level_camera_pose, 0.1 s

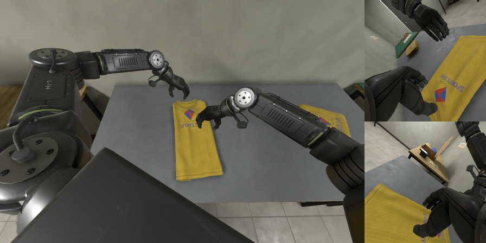R 105 495 317, -2 100 -2, -98 -2 18, 46, tips 12 10 104, 17 69 105, 3 69 106, -11 69 102, -24 71 92. L -19 495 492, -1 100 6, -99 -2 14, 46, tips 12 -10 105, 18 -69 106, 3 -69 105, -11 -69 103, -23 -71 92. Base. Head 30 55. Camera 685, 0 82 57, 100 0 0
R526624329498600498402498518046t500500500i500500500m500500500r500500500l500500500 L495624373499600506401498514046t500500500i500500500m500500500r500500500l500500500 B500500500 E500500

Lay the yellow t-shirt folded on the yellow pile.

R529628335497600498406498535047l500501500 L496628365500600505404498529047i500499500
